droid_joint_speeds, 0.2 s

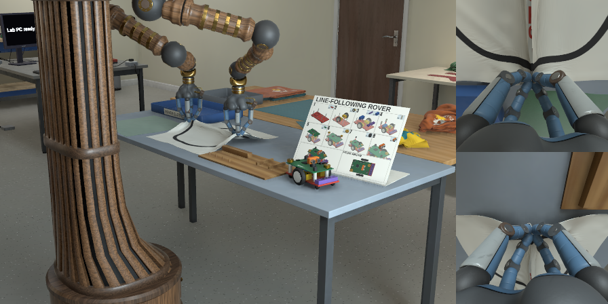R joints 45 78 -120 108 67 -66 -64, 572 -187 843, 0 0 -100, -71 71 0, 6, tips 0 -13 179, 11 0 178, -1 13 177, -11 3 177. L joints -65 64 110 109 -58 -82 -6, 571 190 844, 0 0 -100, -71 -71 0, 4, tips 0 13 179, 13 0 178, 0 -11 178, -10 -2 178. Torso joints 444. Base. Camera -1117 -2145 1467, 62 74 -27, 77 -64 -1

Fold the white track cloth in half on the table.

[0.01, 0.13, 0.14, 0.10, 0.16, -0.10, -0.02, 1.00, 0.000, 0.000, 0.000, 0.000, 0.000, 0.000, 0.000, 0.000, 0.000, 0.000, 0.000, 0.000, 0.04, 0.13, -0.14, 0.09, -0.16, -0.11, -0.04, 1.00, 0.000, 0.000, 0.000, 0.000, 0.000, 0.000, 0.000, 0.000, 0.000, 0.000, 0.000, 0.000, 0.004, 0.000, 0.000, 0.00]
